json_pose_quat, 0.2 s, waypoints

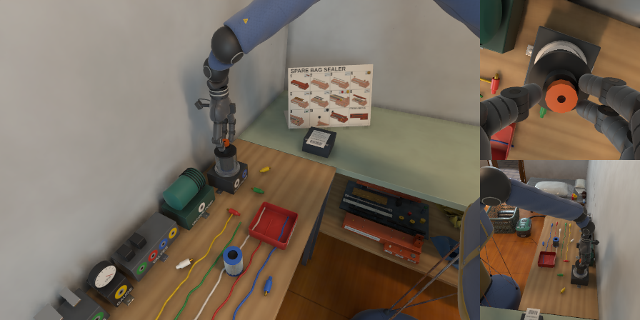R 885 -23 202, 0 0 -100, 34 -94 0, 37, tips 0 -31 176, 15 29 178, -15 29 178. Camera 399 528 725, 46 -61 -64, -82 -57 -5
{"arm": {"position": [0.885, -0.023, 0.202], "rotation": [0.001, 0.985, 0.173, 0.000], "gripper": 0.037, "thumb": [0.000, -0.031, 0.176], "index": [0.015, 0.029, 0.178], "middle": [-0.015, 0.029, 0.178]}}

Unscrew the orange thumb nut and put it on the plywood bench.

{"arm": {"position": [0.886, -0.024, 0.201], "rotation": [0.000, 0.985, -0.171, -0.001], "gripper": 0.038, "middle": [-0.015, 0.030, 0.178]}}
